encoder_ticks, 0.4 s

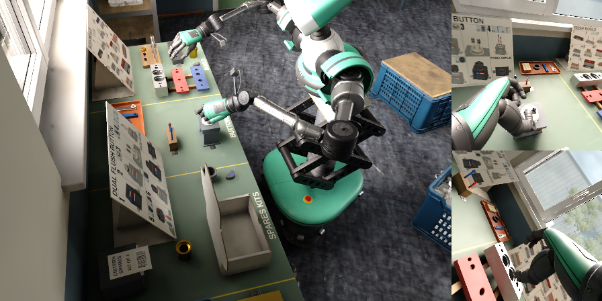R joints 84 85 -67 121 46 -29 23, 618 -293 169, 60 -9 -79, 70 52 48, 61, tips 15 9 124, 24 85 126, 6 84 125, -10 40 66, -21 39 59. L joints 105 65 -87 123 63 -43 90, 562 83 142, 6 -66 -75, -99 -10 2, 16, tips 17 -25 107, 17 -68 108, 6 -44 74, -10 -41 66, -22 -39 60. Torso joints 116. Base. Camera 776 1194 1047, -18 -69 -70, -97 24 0
3007,3017,1288,3427,2566,1718,2304,61,15,9,124,24,85,126,6,84,125,-10,40,66,-21,39,59,3238,2790,1053,3448,2763,1561,3071,16,17,-25,107,17,-68,108,6,-44,74,-10,-41,66,-22,-39,60,116,0,0,2048

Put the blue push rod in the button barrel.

3007,3017,1288,3427,2566,1717,2304,60,15,9,124,23,85,125,6,85,125,-10,40,66,-21,39,59,3316,2714,1072,3466,2725,1300,3161,16,17,-25,107,17,-68,108,6,-44,74,-10,-41,65,-21,-39,60,116,0,0,2048
